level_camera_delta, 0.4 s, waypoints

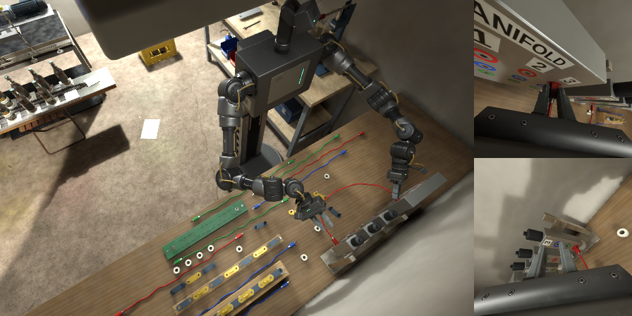R 368 1011 243, 67 42 -61, -65 73 -21, 25. L 739 1089 399, 2 66 -75, -73 -50 -46, 16. Base. Camera 2145, 1 88 48, 100 -1 0

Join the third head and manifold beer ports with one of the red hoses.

R500500500 L499499502500500500515 B500500500
